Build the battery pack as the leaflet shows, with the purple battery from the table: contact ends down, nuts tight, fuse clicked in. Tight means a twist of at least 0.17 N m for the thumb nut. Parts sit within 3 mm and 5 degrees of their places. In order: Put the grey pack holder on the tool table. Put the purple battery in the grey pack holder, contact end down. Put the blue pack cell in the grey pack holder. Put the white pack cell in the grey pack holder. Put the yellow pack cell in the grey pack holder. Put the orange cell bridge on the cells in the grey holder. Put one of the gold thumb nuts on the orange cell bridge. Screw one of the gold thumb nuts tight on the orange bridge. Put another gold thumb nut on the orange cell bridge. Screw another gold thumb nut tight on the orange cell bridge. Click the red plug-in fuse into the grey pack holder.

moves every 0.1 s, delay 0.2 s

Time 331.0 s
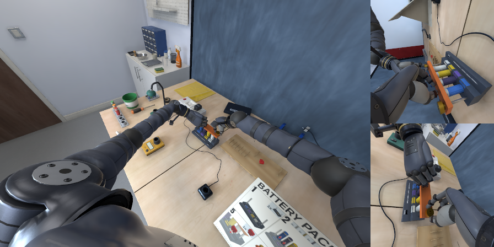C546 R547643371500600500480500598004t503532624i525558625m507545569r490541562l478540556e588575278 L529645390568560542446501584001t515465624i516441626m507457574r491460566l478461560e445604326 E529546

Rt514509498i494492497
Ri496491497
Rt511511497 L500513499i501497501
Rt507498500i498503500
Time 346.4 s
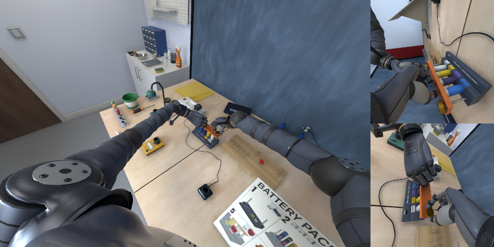C546 R547643371500600500480500598001t503534624i527556625m507545569r490541562l478540556e588575278 L529645390568560542446501584001t515465624i516441626m507457574r491460566l478461560e445604326 E529546

Rt514507498i494493497
Rt514508497i494492497
Rt513510497
Rt512511497i497491497
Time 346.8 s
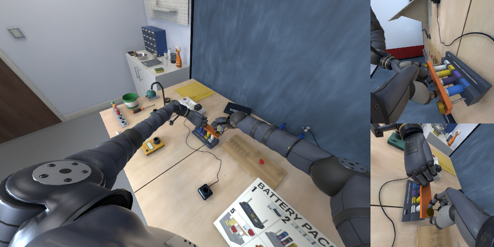C546 R547643371500600500480500598006t506530624i521560625m507545569r490541562l478540556e588576278 L529645390568560542447501584001t515465624i516441626m507457574r491460566l478461560e445604326 E529546

Rt508499500i498503500
Rt507497500i498506500
Rt505496500i499506500
Rt497498500i503504500
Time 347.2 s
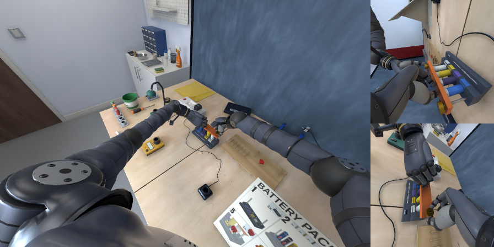C546 R547643371500600500480500598012t514527624i516562625m507545569r490541562l478540556e588575278 L529645390568560542446501584001t515465624i516441626m507457574r491460566l478461560e445604326 E529546

Rt489501500i510500500
Rt484505500i514495500
Rt487508500i513493500
Rt495509500i505492500
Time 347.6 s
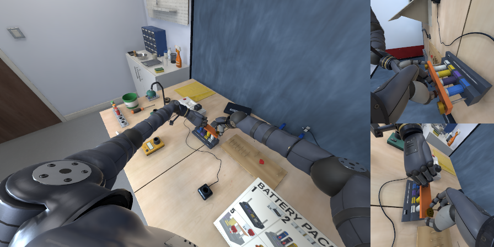C546 R547643371500600500480500598014t506526624i525565625m507545569r490541562l478540556e588575278 L529645390568560542446501584001t515465624i516441626m507457574r491460566l478461560e445604326 E529546

Rt503510500i497490499
Rt508511499i493488497
Rt510507499i494492497
Rt510506499
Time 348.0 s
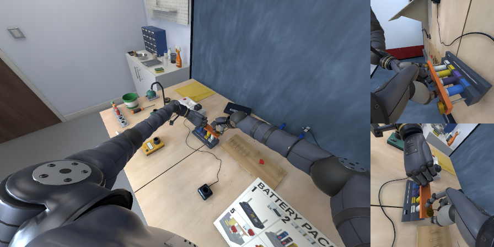C546 R547643371500600500481500598001t501534625i529556625m507545569r490541562l478540556e588575278 L529645390568560542446501584001t515465624i516441626m507457574r491460566l478461560e445604326 E529546

Rt510506499i495494497
Rt511506499i495494497
Rt512506498i494494497
Rt513507498i494493497
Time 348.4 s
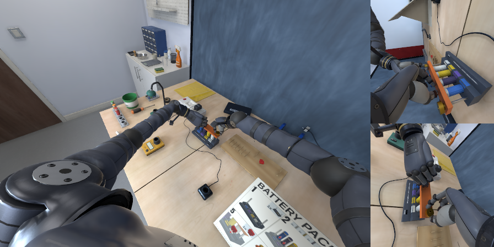C546 R547643371500600500480500598002t503534624i526557625m507545569r490541562l478540556e588576278 L529645390568560542446501584001t515465624i516441626m507457574r491460566l478461560e445604326 E529546

Rt514508498i494493497
Rt514509498i495492497
Rt513511497
Rt508511497
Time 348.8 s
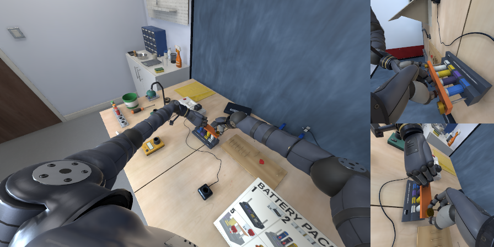C546 R547643371500600500480500598008t507530624i519560625m507545569r490541562l478540556e588576278 L529645390568560542446501584001t515465624i516441626m507457574r491460566l478461560e445604326 E529546

Rt507506498i500496498 Li501498500
Rt506499500i499504500
Rt506496500i498507500
hold
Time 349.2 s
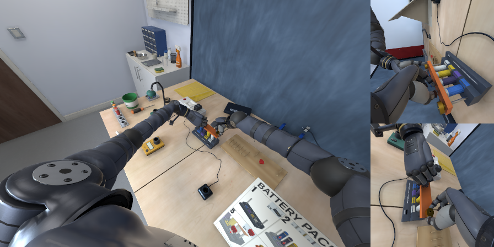C546 R547643371500600500480500598010t511528624i516561625m507545569r490541562l478540556e588576278 L529645390568560542447501584001t515465624i516441625m507457574r491460566l478461560e445604326 E529546

Rt501498500 L499514499
Ri501501500
Rt499499500
Rt500501500i499500500
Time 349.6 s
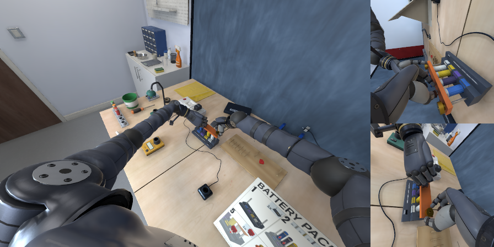C546 R547643371500600500480500598017t516524624i515568625m507545569r490541562l478540556e588575278 L529645390568560542446501584001t515465624i516441625m507457574r491460566l478461560e445604326 E529546

Rt499501500i499501500m500499504r500500502l500500501 Li501498501
Rm499499504r500499503l500500502
Rt499499500i500503500m499499504r500499503
Rr500500502l500500502
Rl501499502
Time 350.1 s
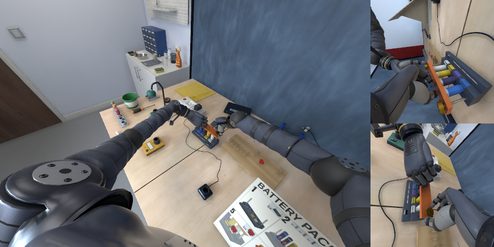C546 R547643371500600500481500598017t515524624i515570625m506543573r490540565l478540558e588575278 L529645390568560542446501584001t515465624i516441625m507457574r491460566l478461560e445604326 E529546

R501503501t500499500
hold
hold
R500502502 Li501498502
R500503502
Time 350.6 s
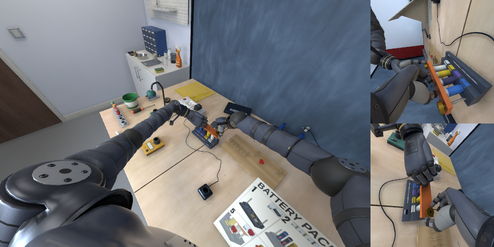C546 R547644370500600500481500598019t515523624i515571625m506543574r490540566l479539559e588576278 L529645390568560542446501584001t515465624i516441625m507457574r491460566l478461560e445604326 E529546

hold
hold
R501503502
Ri500500501e500497500
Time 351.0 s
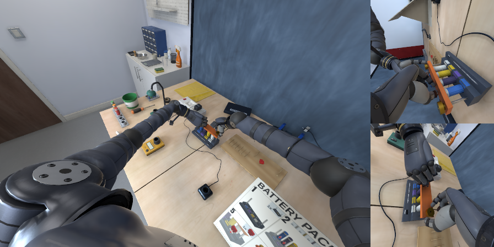C546 R547644371500600500481500598019t515523624i515571625m506543574r490540566l479539559e588576278 L529645390568560542446501584001t515465624i516442626m507457574r491460566l478461560e445604326 E529546

R501504502
R501502502 Li501497500
hold
hold
hold
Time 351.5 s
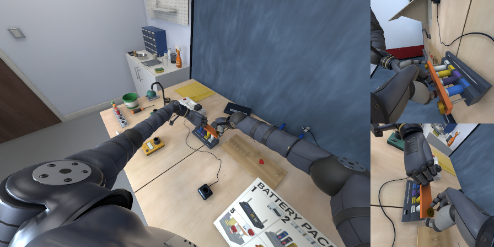C546 R547644371500600500480500598018t515523624i515570626m506543574r490540566l479539559e588575279 L529645390568560543446501584001t515465624i516442626m507457574r491460566l478461560e445604326 E529546

Ri500501500
hold
Rt500505500i500494500
hold
Rt500505500i500493500
Rt500499500i501492499
Rt500499500i501492500
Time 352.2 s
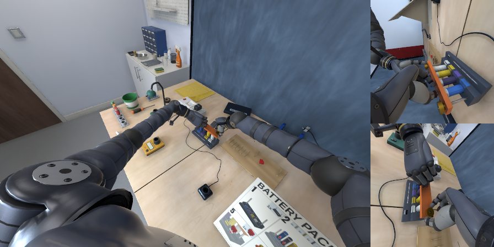C546 R547644371500600500480500598013t515526625i515566626m506543574r490540566l479539559e588575279 L529645390568560543446501584001t515465624i516441625m507457574r491460566l478461560e445604326 E529546

Ri501493500
Rt500505499i500496498
Rt501510498i501492497m500500498r500500498l500500499
Rt501515497i502488495m500500497r500500497l500500497
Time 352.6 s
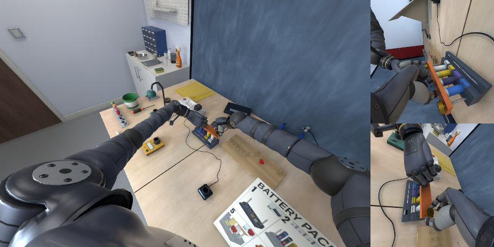C546 R548644371500600500481500598012t515525625i516561627m506543574r490540566l479539559e588575279 L529645390568560542446501584001t515465624i516441625m507457574r491460566l478461560e445604326 E529546

R501503501t501514497m500500497
Rt501514496i502487495m500500497r500500497l501501497
Rm500500497r500500497
R501504502m500500497l501501498
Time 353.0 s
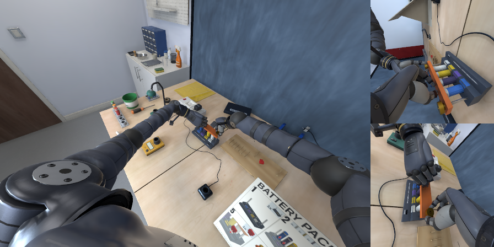C546 R548644371500600500480500598009t515528624i516561625m506544569r491540561l479540555e588575279 L529645390568560542446501584001t515465624i516441625m507457574r491460566l478461560e445604326 E529546

Rm500500497r500500497l500500498
hold
Ri502487496m500500497r499501497l500500498
hold
Rm500500497l500501498
hold
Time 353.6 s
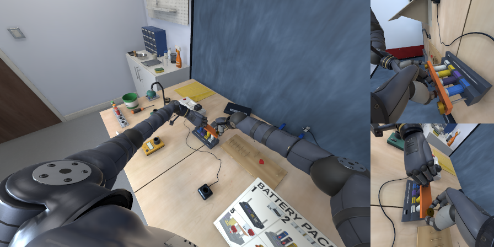C546 R548644371500600500480500598009t515527624i516561625m506544565r490541558l479540552e588575279 L529645390568560543446501584001t515465624i516441625m507457574r491460566l478461560e445604326 E529546

R501503502m500501498r500501499l500501499
hold
hold
Rr500502499
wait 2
Li501497501
hold
Li502497501
hold
R500504502500502500500
R500504502500508500500
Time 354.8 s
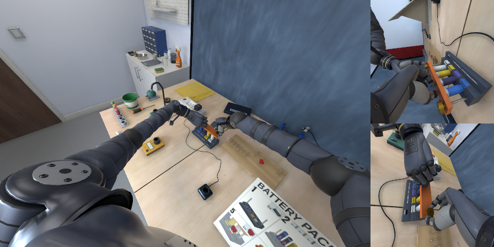C546 R548644371500600500481500598010t515528624i516561625m506545563r490543556l478542551e588575279 L529645390568560543446501584001t515465624i516441625m507457574r491460566l478461560e445604326 E529546

R501503501499513500500
R501503502499516500500
R501503502499516500500
R501504502500516500500t505514497
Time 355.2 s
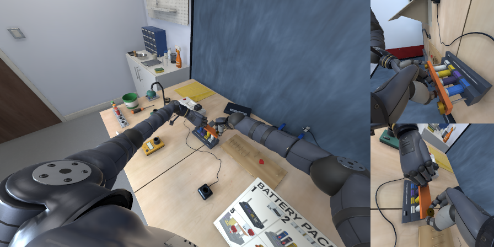C546 R547644371500600500494500600010t513528624i517561625m506545563r490543556l478542551e587575279 L529645390568560543446501584001t515465624i516441625m507457574r491460566l478461560e445604326 E529546

R501504502500516500500
R501503501499516499500
R501503502499516499500t508515497
R501504502499516500500 L499513499
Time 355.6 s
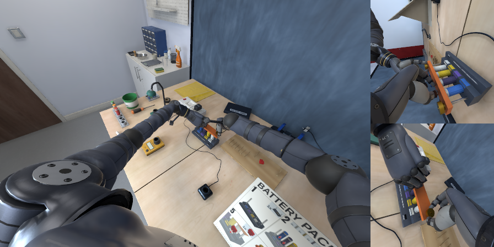C546 R547644371500600500520500598010t511527624i517560625m506545563r490543556l478542551e584575280 L529645390568560543446501584001t515465624i516441625m507457574r491460566l478461560e445604326 E529546

R501504501499516500500
R500504501500516500500 L499514499
R500502503500495500500t510515496
R499502503 Li501497501
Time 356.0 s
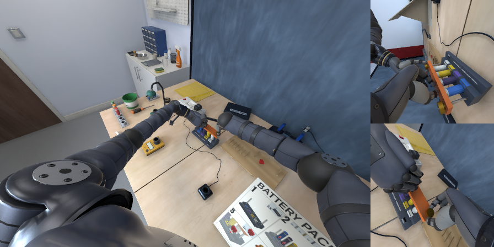C546 R548644371500600500539500592010t511527624i517560625m506545563r490543556l478542551e580576282 L529645390568560543446501584001t515465624i516441625m507457574r491460566l478461560e445604326 E529546

hold
Ri501489496
hold
R500502502t505509498i500493498
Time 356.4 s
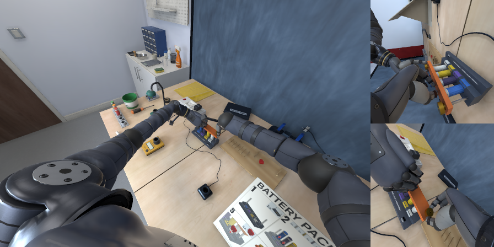C546 R548644371500600500532500595010t513527624i516560625m506545563r490543556l478542551e582576281 L529645390568560543446501584001t515465624i516441625m507457574r491460566l478461560e445604326 E529546

Rt501502500i500499500
Rt500499500i500501500
Rt500497500i500502500
Rt501496500i501503500
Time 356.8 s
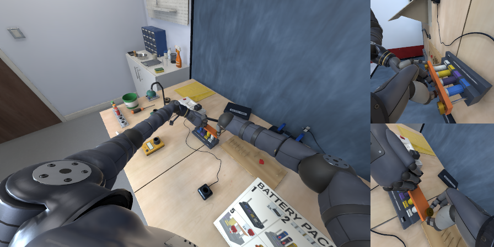C546 R548644370500600500532500595011t512526624i516561625m506545563r490543556l478542551e582576281 L529645390568560543446501584001t515465624i516441625m507457574r491460566l478461560e445604326 E529546

Ri500503500
Ri500503500
Rt500501500i500503500
Ri500503500
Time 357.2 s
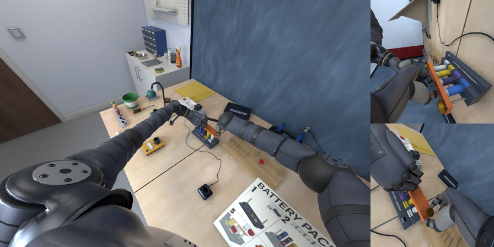C546 R548644370500600500532500595016t513523624i516565625m506545563r490543556l478542551e582576281 L529645390568560543446501584001t515465624i516441625m507457574r491460566l478461560e445604326 E529546

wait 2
Ri500501501
hold
Li501498501
R502502502
hold
Ri500501500
hold
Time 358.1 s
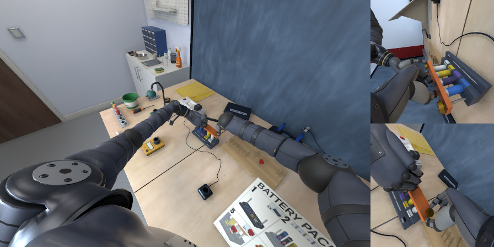C546 R548644371500600500532500595016t513524624i517565625m506545563r490543556l478542551e582576281 L529645390568560543446501584001t515465624i516441626m507457574r491460566l478461560e445604326 E529546

hold
R500502502499496500500
R500502502499486500500
R500502501500478500500
R500502501500475500500i500499500
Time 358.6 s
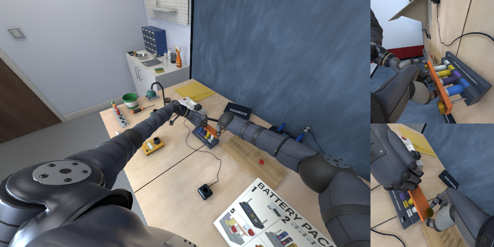C546 R548644371500600499523501597016t513524624i516566625m506545563r490543556l478542551e584576280 L529645390568560543446501584001t515465624i516441626m507457574r491460566l478461560e445604326 E529546

R499502502500474500500
R499502502500475501500
R500502502499476501500
R501502502500478500500
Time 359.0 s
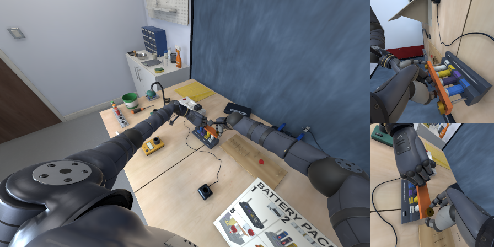C546 R548644371501600500486500599016t513524624i516565625m506545563r490543556l478542551e588577278 L529645390568560543446501584001t515465624i516441626m507457574r491460566l478461560e445604326 E529546

R501502502500479500500
R501502502500480500500
R500502501500482500500i500501500m500500501
R500502501500490500500
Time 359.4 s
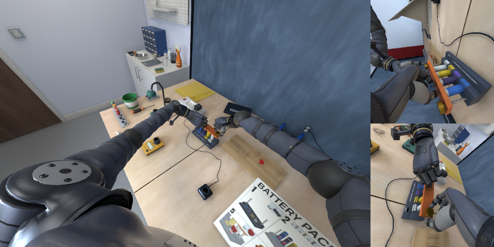C546 R548644371500600500456500590016t513524624i516565625m506545563r490543556l478542551e587579278 L529645390568560542446501584001t515465624i516441626m507457574r491460566l478461560e445604326 E529546

hold
Ri499502500m500499502r500499502l500499501
hold
Rl500500501
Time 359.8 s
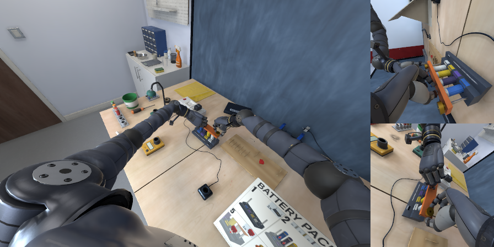C546 R548644370500600500448500586016t513524624i516566625m506544564r490543556l478541551e586580278 L529645390568560542446501584001t515465624i516441626m507457574r491460566l478461560e445604326 E529546

Ri500501500l500500501
Ri500501500
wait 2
R500502502t502506500i499497500m500500509r500498508l501498507 Li501498500
Li502498500
Rt502506500i500496500
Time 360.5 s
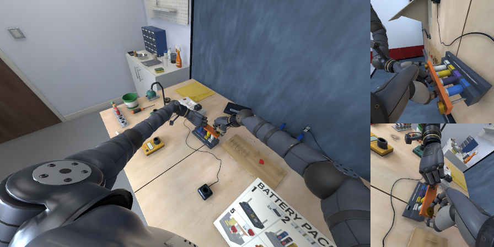C546 R547644371500600500448500586013t514526624i515566625m506543570r490541562l478539556e586580278 L529645390568560542446501584001t515465624i516441625m507457574r491460566l478461560e445604326 E529546

Rt501500500i500496500 L499514499
Ri501496500r500500501
Ri501495500
R500503502t501506499i500497499
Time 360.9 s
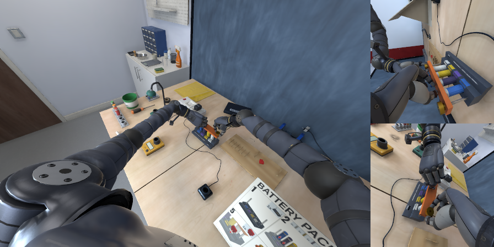C546 R548644371500600500448500586012t514526625i515563626m506544574r490540566l479539560e586580278 L529645390568560543446501584001t515465624i516441625m507457574r491460566l478461560e445605326 E529546

Rt501511497i501493497m500500498r500500498l500501498
R501504501t502516496i502488496m500500497r500500497l501500497
Rm500500497r500500497l501501497
Rm500500497r500500497l501501497
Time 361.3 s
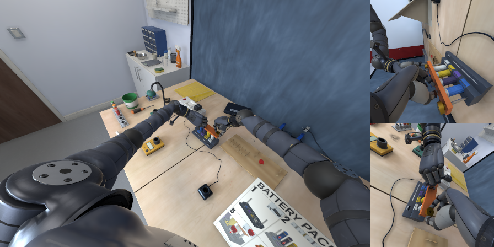C546 R548644371500600501448500586009t514528624i516562625m506544572r490540564l479539558e586580278 L529645390568560543446501584001t515465624i516441625m507457574r491460566l478461560e445604326 E529546

R500503502499499500500m500500497r500500497
Rm500500497r500500497l500500498 L499515499
R500504501 Li501499502
Rm500500497r500500497l500500498
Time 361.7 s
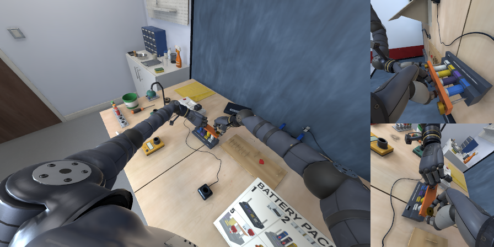C546 R548644371500600500448500585009t514528624i516562625m506544569r490540561l479540555e586580278 L529645390568560543446501584001t515465624i516441625m507457574r491460566l478461560e445605326 E529546

hold
R500504502
Rm500500497r500501498l500501498
Li501497500
hold
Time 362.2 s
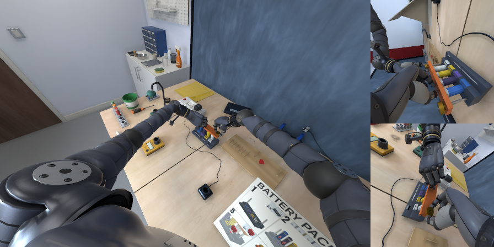C546 R548644371500600500448500585009t514529624i516562625m507544566r490540558l479540553e586580278 L529645390568560542447501584001t515465624i516442626m507457574r491460566l478461560e445605326 E529546

Rm500501499r499501499
R501504502 Li501497501
hold
Rr500502500l500501500
hold
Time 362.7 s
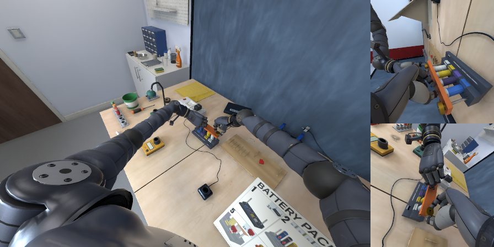C546 R548644371500600500448500585009t514529624i516562625m507545563r490543556l478542551e586580278 L529645390568560543446501584001t515465624i516441625m507457574r491460566l478461560e445605326 E529546

hold
R501503502499502500500 Li501497501
R501503502499506500500
R501504502500509500500
R501504502500511500500
R501504502499511500500
